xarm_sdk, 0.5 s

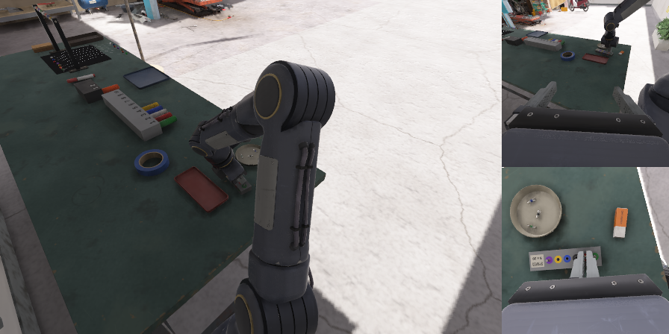R 354 -498 36, -15 -39 -91, -93 36 0, 4. L 420 69 237, 20 -89 -40, -98 -18 -10, 110. Camera 18 -68 630, 40 -58 -70, -82 -57 0
right.set_servo_cartesian([354.0, -497.9, 36.5, -179.9, -24.6, -111.2])
right.set_gripper_position(33)
left.set_servo_cartesian([420.0, 69.3, 236.5, -166.0, -65.5, -92.4])
left.set_gripper_position(850)

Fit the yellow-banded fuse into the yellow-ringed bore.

right.set_servo_cartesian([354.3, -497.3, 51.1, -180.0, -24.6, -111.2])
right.set_gripper_position(0)
left.set_servo_cartesian([420.1, 69.2, 236.5, -165.9, -65.5, -92.6])
